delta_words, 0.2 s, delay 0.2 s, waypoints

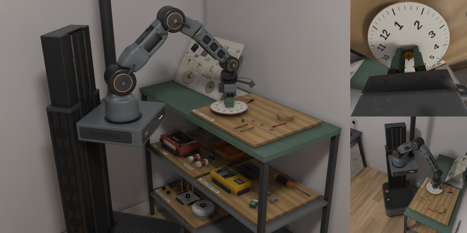R 220 708 1807, 1 100 0, -3 0 -100, 23. Base. Camera 765, -1 39 92, 100 4 0

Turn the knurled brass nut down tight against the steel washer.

R right 0 tipaway 1 cw 54 close 22 B500500500
